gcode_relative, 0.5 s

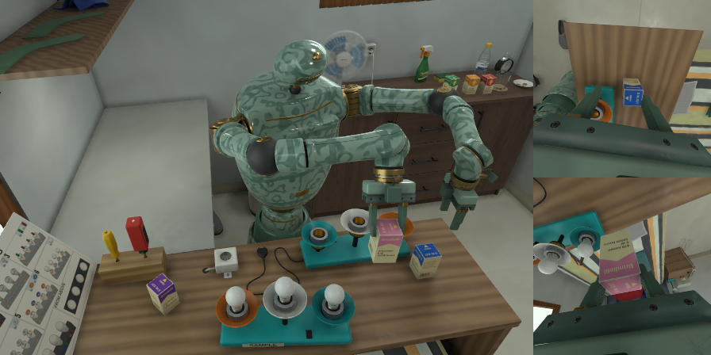R 616 -61 312, 44 -24 -86, 47 88 -1, 54. L 585 231 196, 0 -1 -100, 87 -49 1, 70. Base. Camera 1027 -581 949, -71 35 -61, 47 88 -3

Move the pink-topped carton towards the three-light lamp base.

T1 G91 G1 X-35.1 Y78.0 Z-77.6 A-0.2 B-0.3 C-1.2 S51.7
